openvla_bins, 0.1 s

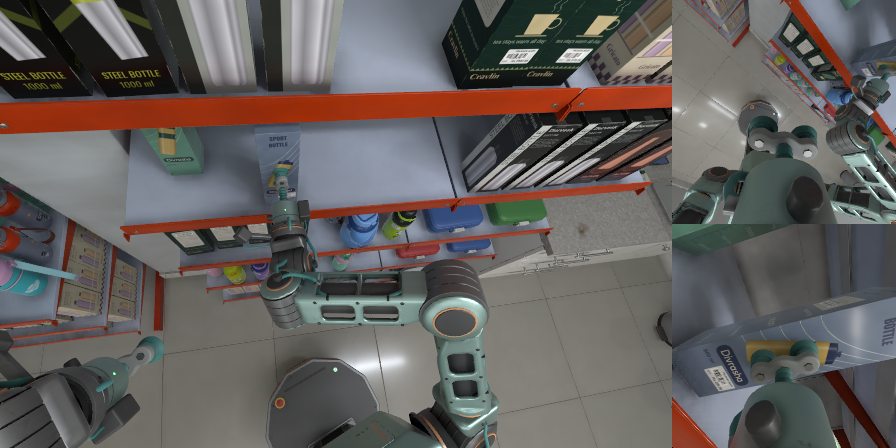R -112 -95 684, -16 -93 32, 13 -34 -93, 0. L -250 170 416, -8 6 99, 82 -57 10, 40. Camera 760, 13 -35 -93

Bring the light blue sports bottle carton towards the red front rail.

127 130 130 128 128 128 0 127 129 128 128 128 128 255
